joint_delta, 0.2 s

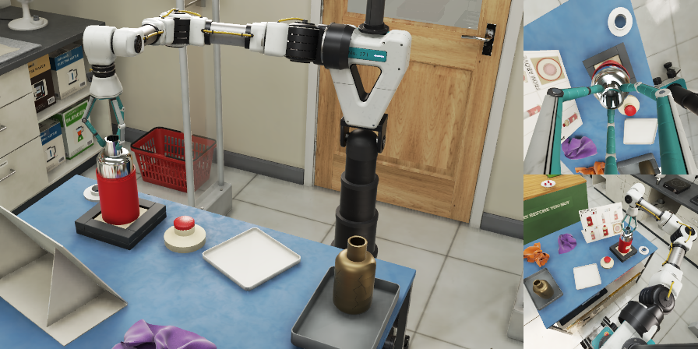R joints 109 80 -97 92 93 -102 -110, 479 -609 277, 0 0 -100, -52 85 0, 40, tips 0 -24 198, 23 14 199, -24 14 199. Torso joints 461. Base. Camera 1888 360 1140, -81 -30 -50, -35 94 0

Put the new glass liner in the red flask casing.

R460513489516490553501485t500517495i469488489m532485488 B500500500
